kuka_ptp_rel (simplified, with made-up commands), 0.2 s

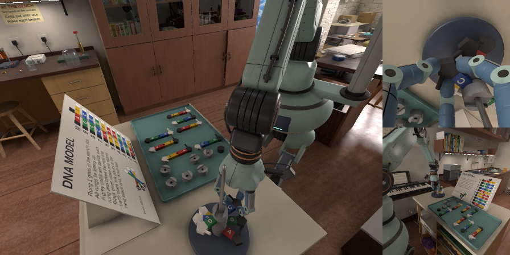R joints -16 36 91 -3 40 12, 516 158 99, 6 3 -100, 99 10 6, 19, tips 0 -16 146, 17 12 147, -14 9 147. Torso joints 215. Base. Camera 754 290 520, -51 -62 -60, -75 66 -5

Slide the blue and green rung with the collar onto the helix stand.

PTP_REL {A1 0.00, A2 -0.14, A3 -0.04, A4 0.01, A5 0.18, A6 -0.01}
GRIP(25.3)
SET_thumb({thumb_x 0.0, thumb_y -3.7, thumb_z 0.2})
SET_index({index_x 4.8, index_y 2.5, index_z 0.3})
SET_middle({middle_x -5.4, middle_y 2.1, middle_z 0.4})
